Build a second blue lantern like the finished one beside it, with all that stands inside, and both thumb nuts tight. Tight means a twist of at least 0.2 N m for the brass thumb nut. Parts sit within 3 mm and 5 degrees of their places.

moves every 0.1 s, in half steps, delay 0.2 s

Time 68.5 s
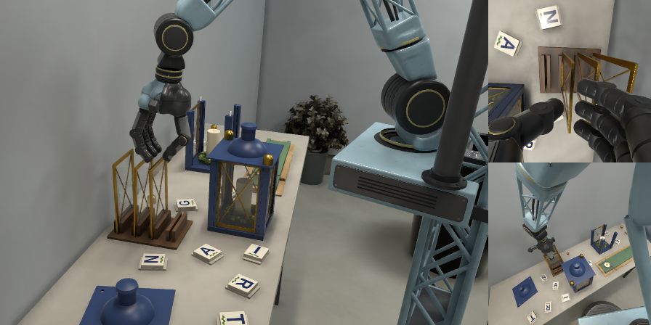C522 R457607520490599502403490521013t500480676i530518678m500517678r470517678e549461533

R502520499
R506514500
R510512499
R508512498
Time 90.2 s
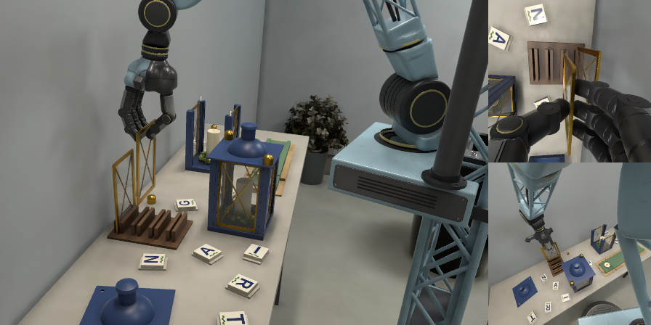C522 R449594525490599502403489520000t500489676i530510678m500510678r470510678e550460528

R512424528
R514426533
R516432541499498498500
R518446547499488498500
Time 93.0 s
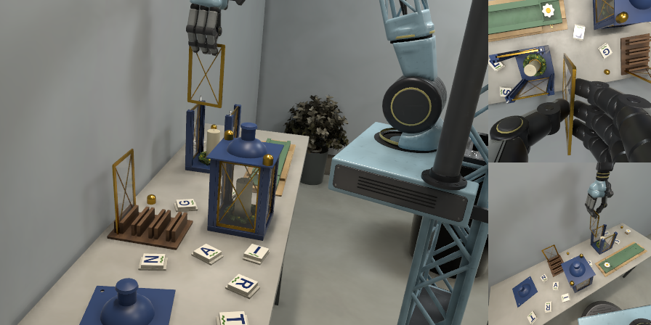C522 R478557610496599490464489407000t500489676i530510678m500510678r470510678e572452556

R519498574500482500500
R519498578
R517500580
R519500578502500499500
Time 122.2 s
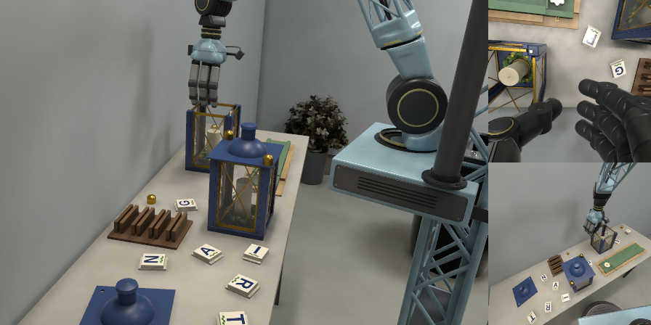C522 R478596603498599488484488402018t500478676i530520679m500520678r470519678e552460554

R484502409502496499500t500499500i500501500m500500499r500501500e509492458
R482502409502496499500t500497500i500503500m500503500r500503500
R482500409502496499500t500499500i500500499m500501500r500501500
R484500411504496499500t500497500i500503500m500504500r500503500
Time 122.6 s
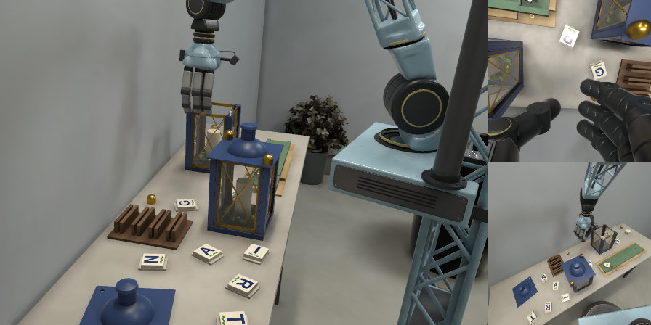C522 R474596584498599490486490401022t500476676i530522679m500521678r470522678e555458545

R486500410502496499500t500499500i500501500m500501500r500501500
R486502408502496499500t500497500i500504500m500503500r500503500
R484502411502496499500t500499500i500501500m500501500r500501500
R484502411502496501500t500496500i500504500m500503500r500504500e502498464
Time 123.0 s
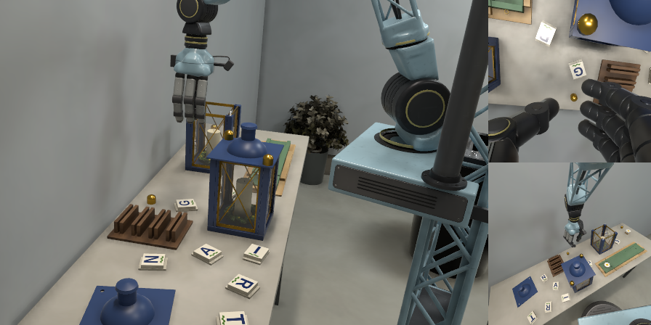C522 R471596564499600492489492401027t500474676i530524678m500524678r470524678e557457538

R484502411502496501500t500499500i500501500m500501500r500501500
R484502409502496499500t500496500i500504500m500504500r500504500
R484502411502496499500t500499500i500501500m500501500r500500499
R484502411502494499500t500496500i500503500m500504500r500503500
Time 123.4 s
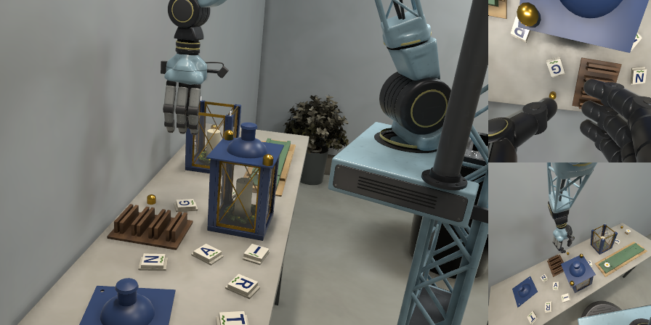C522 R468597545499600495492495400031t500472676i530526678m500526678r470526678e558456531

R486500410502494499500t500499500i500500499m500501500r500501500
R484500411502496499500t500496499i500503500m500503500r500504500
R484502411502496499500t500500499i500501500m500500499r500501500e490510459
R482504411502496501500t500496500i500504501m500503500r500504500
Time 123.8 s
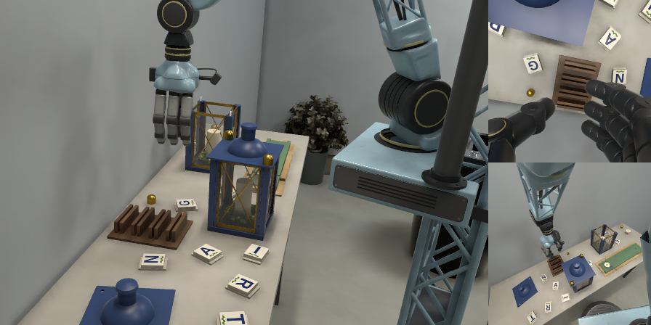C522 R465597525500600497496497400037t500469676i530528678m500529678r470528678e557457524

R484508409502496501500t500499500i500502500m500501500r500501500
R485510413504496499500t500496500i500504500m500504500r500504500
R484514411502496499500
R484516411
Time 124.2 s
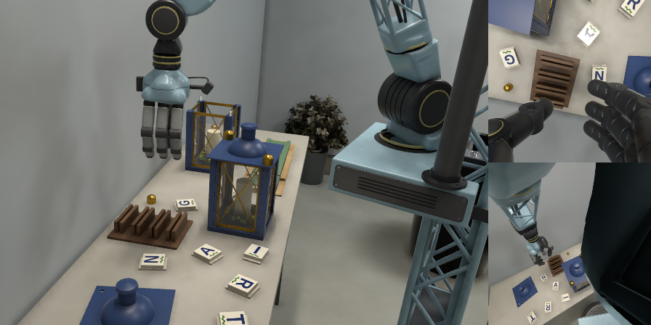C522 R461599506500600499499499400040t500467676i530531678m500531678r470531678e554459516

R487518414r500501500
R489522414e482522453
R489526412500500500500
R489528412
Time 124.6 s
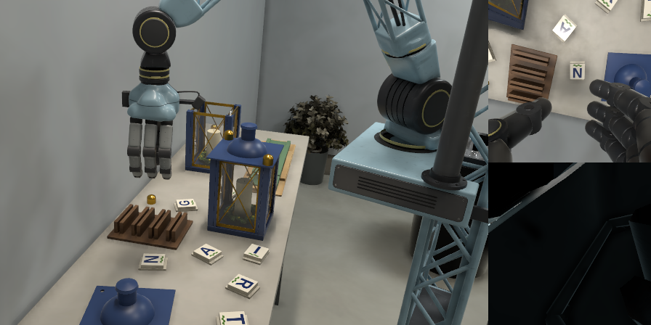C522 R458602487500600500500500400046t500464676i530533678m500533678r470534678e550464508

R490528415
R490530417
R492532415
R489532414
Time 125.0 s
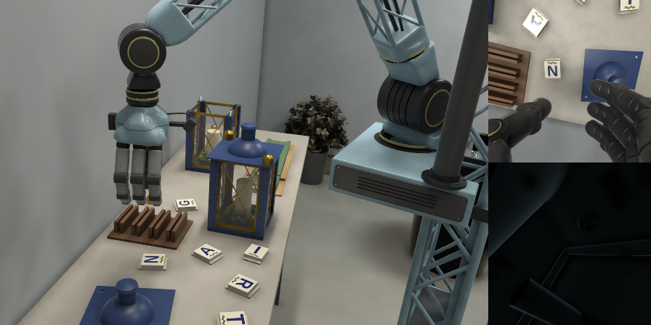C522 R456608468501600501500501400046t500464676i530534678m500533678r470534678e545470497

R490532415e483536451
R492538421
R493548427
R494560450
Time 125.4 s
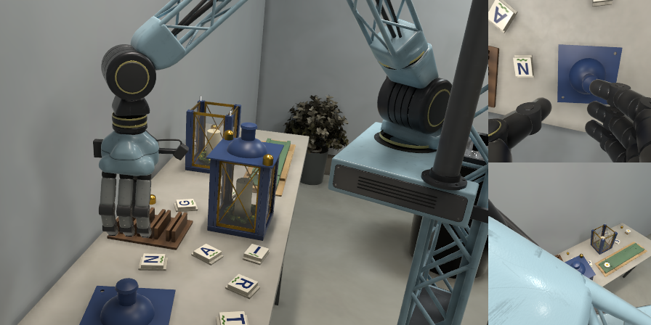C522 R454616450501600501500501400046t500464676i530534678m500533678r470534678e541477487

R496568472
R500562492
R500550500
R501532502e493514490
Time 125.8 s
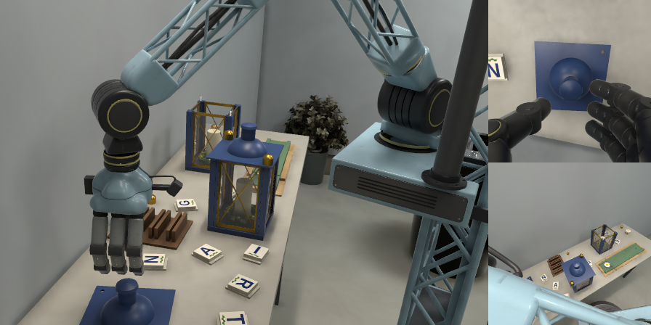C522 R453629440501600501500501400046t500464676i530534678m500533678r470534678e536487479

R500520500
R502508499
hold
hold
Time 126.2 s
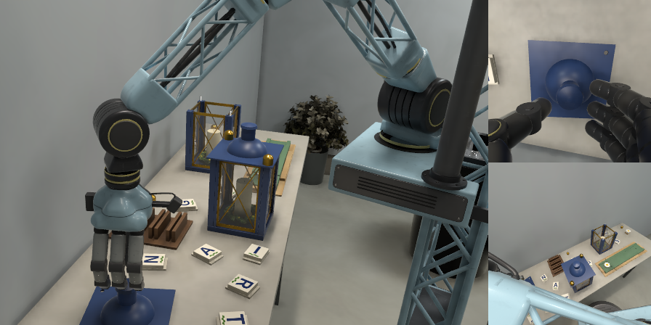C522 R453635440500600500500500400046t500464676i530534678m500533678r470534678e533490476

hold
Rt500499500i500501500m500501500r500501500
R500500500
R500502500t500498500i500502500m500502500r500502500
R500504500t500497500i500502500m500503500r500503500
R500506500t500498500m500502500r500501500
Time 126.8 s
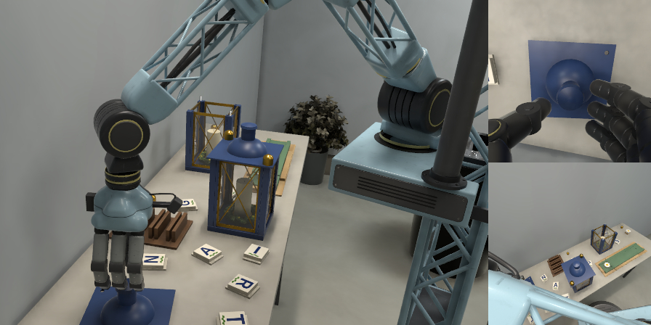C522 R453635440500600500500500400047t500464676i530534678m500534678r470534678e533491476

R502506499t500496500i500504500m500504500r500504500
R502510499t500499500i500502500m500501500r500501500
R500522500t500498500i500502500m500502500r500502500
R500536500
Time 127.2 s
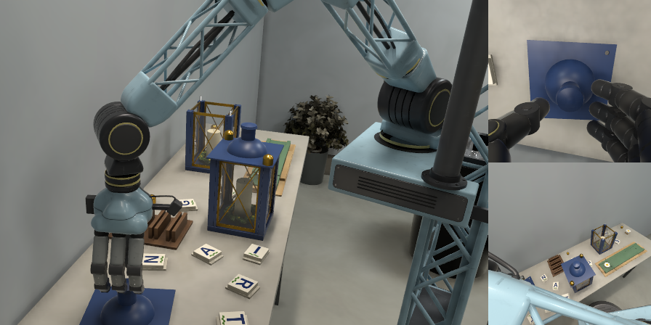C522 R453637440500600500500500400052t500462676i530536678m500536678r470536678e532491476

R500540500
R500536500
R501528502
R501518502
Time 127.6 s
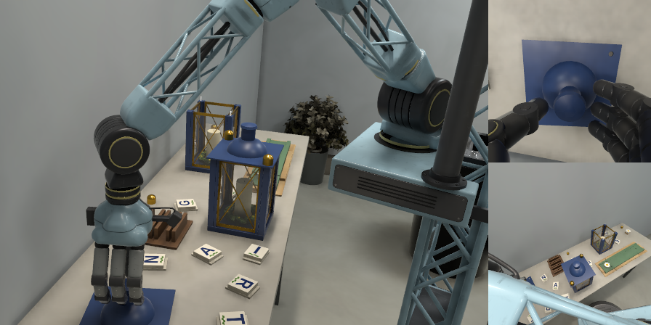C522 R453643440501600500500500400055t500460676i530538678m500538678r470538678e530495475

hold
hold
hold
Rt500503500i500496500m500497500r500496500
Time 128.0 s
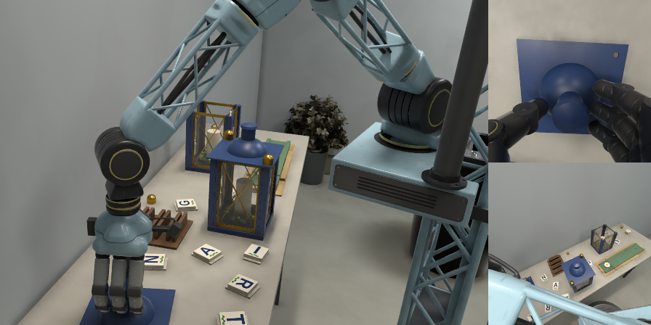C522 R453648440500600500500500400055t500460676i530538678m500538678r470538678e528497474

Rt500507500i500493500m500493500r500493500
Rt500510500i500489500m500490500r500490500
Rt500512500i500488500m500488500r500489500
Rt500508500i500494500m500493500r500493500
Rt500507498i500496499m500497499r500496499
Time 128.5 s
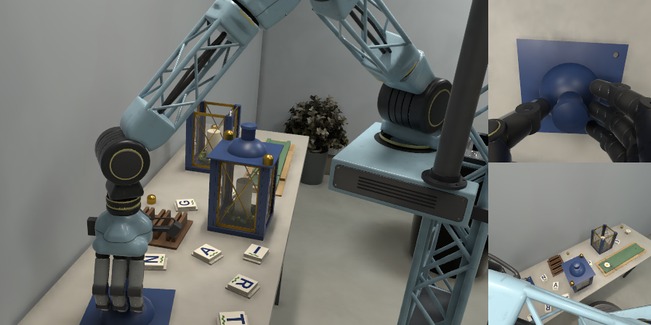C522 R453648440500600500500500400045t500465676i530532678m500533678r470532678e528497474

R500500500t500514495i500494498m500493498r500494498
Rt500523491i500489496m500488496r500489496
Rt500523491i500489497m500486496r500489497
Rt500522491i500490497m500482495r500490497
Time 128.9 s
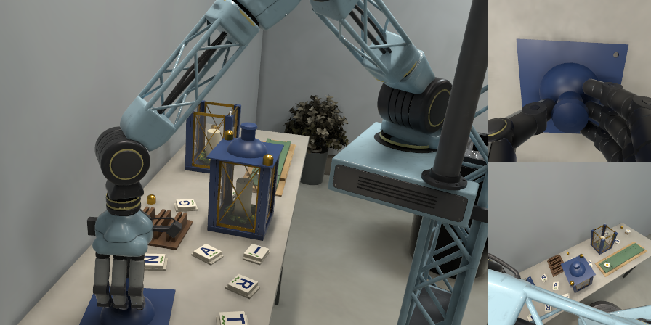C522 R453648440500600500500500400032t500473675i530524678m500528678r470524677e528497474

Rt500520492m500478494
Rt500518493
Rt500516494i500499500r500499500
R502496499t500513495i500501501m500481496r500501501
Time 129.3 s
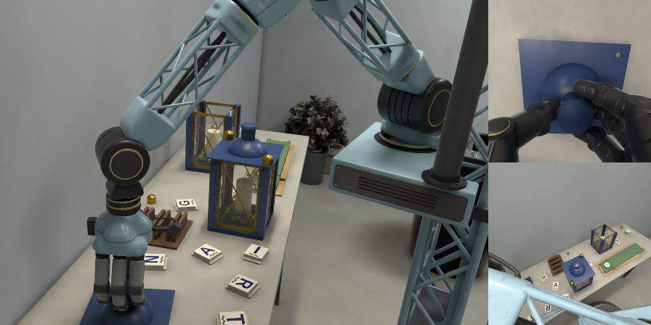C522 R453648440500600500500500400030t500478674i530512674m500531678r470513674e528497475

R502490499t500512496i500502502m500482497r500502502
R501482502t500511496i500503501m500482496
R501476502t500510497i500502501m500481495
R500472500t500508498m500483496r500501501
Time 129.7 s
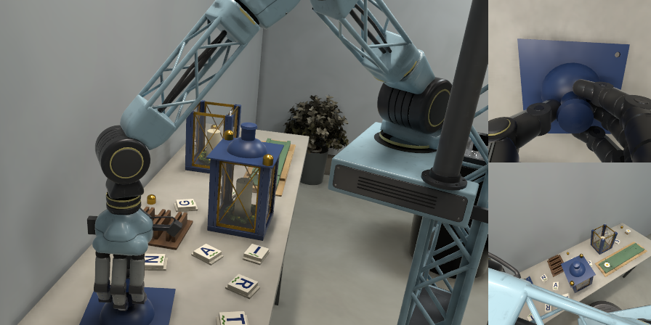C522 R453647440500600500500500400030t500478674i530513675m500532679r470513675e528497475

R502470499t500507498i500501501m500484496r500502501
R500470500t500506499i500502501
R500476500t500505499i500502501m500486497r500503501
R500484500t500504499i500503501m500487497
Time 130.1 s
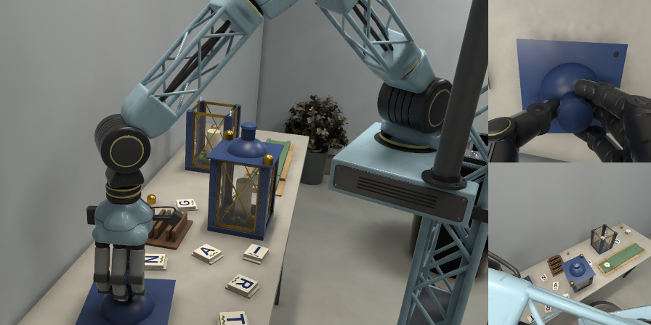C522 R454641440500600500500500400031t500477675i530515676m500531679r470515676e530494476

Rt500504499m500488497r500503501
Rt500503499i500503501m500489497
Rt500503499m500490497r500503500
Rt500503499r500502500
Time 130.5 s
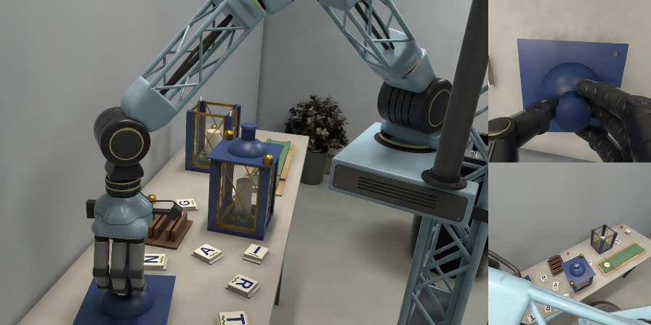C522 R453639440500600500500500400031t500475676i530517677m500530680r470517677e531492476

R501494502t500503499i500502500
R501488502t500505498i500501500m500489497
R501480502t500507498i500499500m500488497r500499500e510492499
R499472504t500508498r500498500
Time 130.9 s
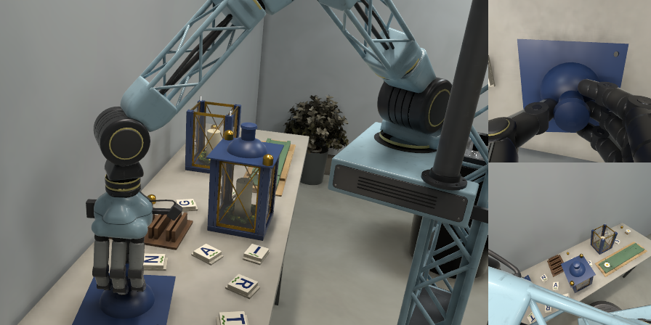C522 R453638440500600500500500400032t500474676i530519677m500529679r470519677e531492477

R499460504t500509497i500498499
R498446509
R499434511t500507498m500489497
R500426513i500501500m500490497
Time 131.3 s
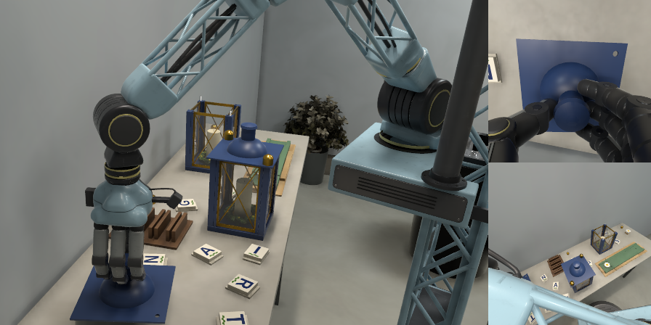C522 R453632440500600500500500400031t500474676i530518677m500528679r470518677e534489478

R497422518t500506498r500501500
R495422526e527464521
R498426536500502500500m500489497
R501432546500506500500m500488496
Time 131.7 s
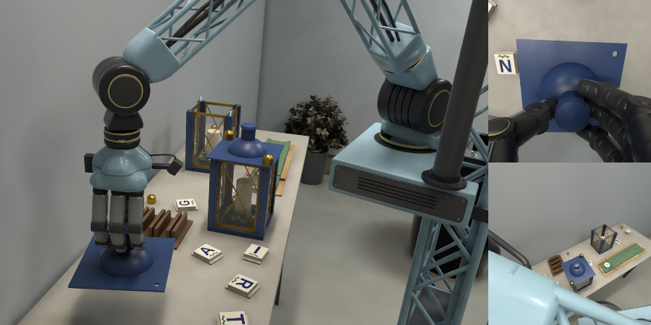C522 R452616444500600500500500400031t500474676i530518676m500529679r470518677e538482483

R500440556500508500500
R501448562499510498500
R501454566499510498500t500508498r500499500
R501454568500510500500i500499500
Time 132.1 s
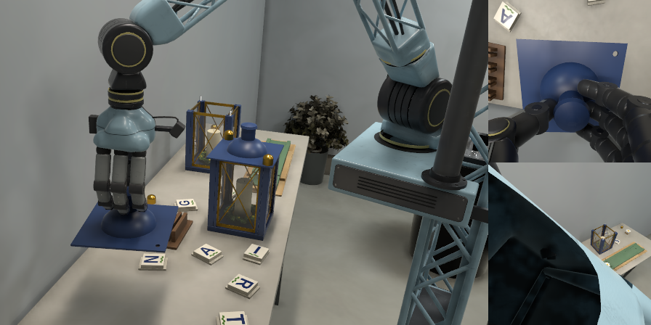C522 R452603454500600499496499400031t500474676i530518677m500528679r470519677e544474489

R501454568500510500500m500488496
R503454568500508500500
R503456568500508500500m500489497e524478531
R504458572500510500500t500507498
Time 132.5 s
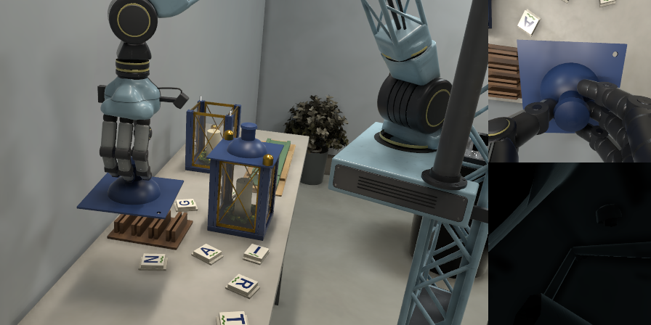C522 R452593469500600499488499401031t500474676i530517676m500528679r470518677e548467498

R507462573499510498500i500501500m500490497r500501500
R507468575499508498500t500506498
R508474577500506500500i500501501
R512478576m500489497
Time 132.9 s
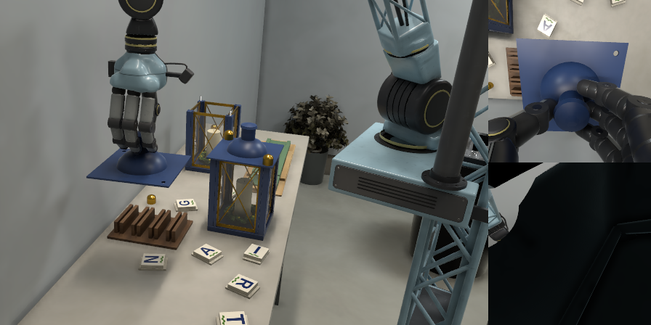C522 R453585484500600498482498402031t500474676i530517676m500528679r470518677e553462506

R514482577m500488497e518484526
R513488582
R515494579
R517498580m500490497
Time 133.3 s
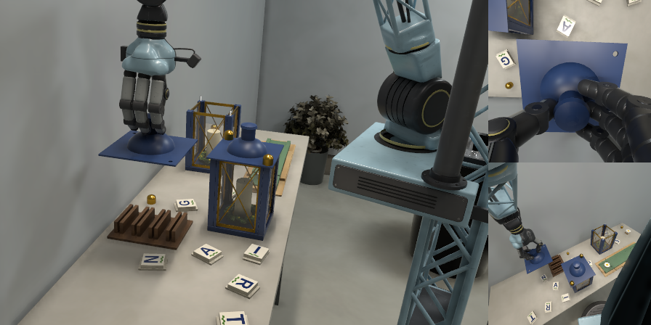C522 R455581501499600498480498402031t500474676i530518677m500528679r470519677e558459513

R517498580
R519500580
R519498578
R519498578t500505498e509494518
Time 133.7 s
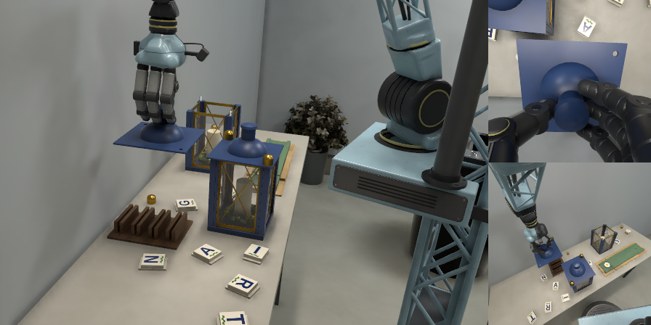C522 R459581518499600498480498402031t500474676i530518677m500528679r470519677e560456519

R517498580
R517498580
R517498580t500507498m500489497
R519498580t500508498r500499500
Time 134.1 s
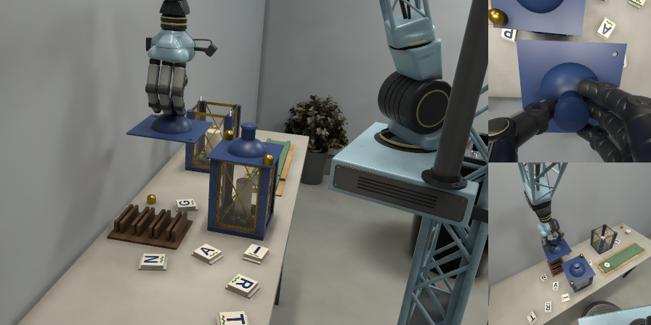C522 R462581535499600498480498402031t500473676i530518677m500528679r470519677e562455524

R519498578t500509498i500499500m500488497
R519500578
R517500580t500508498
R517498580t500506498m500489497e496502516
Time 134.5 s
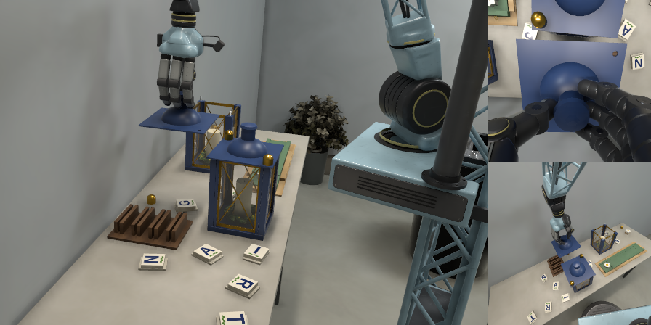C522 R466581552499600498480498402031t500474676i530518677m500528679r470518677e564454530

R517498580t500505499i500501500m500490497r500501500
R517498580t500504499i500502500m500491497r500502500
R517498580t500503499
R517500580m500492498
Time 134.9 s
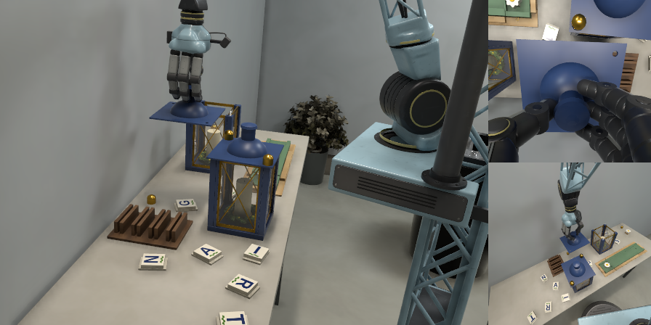C522 R469581569499600498480498402031t500474677i530518677m500528679r470518677e563454534

R519500578
R519498578t500507498i500499500m500490497
R519498578t500508497r500499500
R519498578e485508519
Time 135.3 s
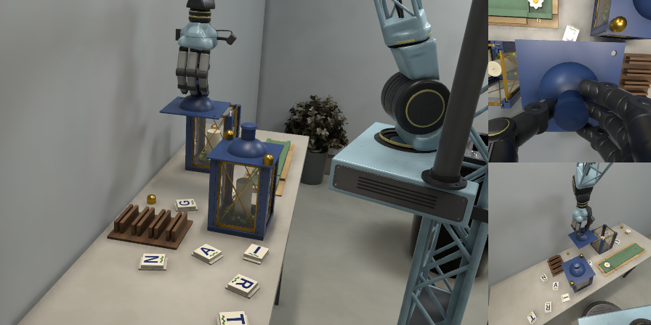C522 R473582587500600498480498402032t500473677i530519677m500528679r470520677e562455539

R519498578m500490497
R519498578m500489497r500499500
R519498580
R519500580
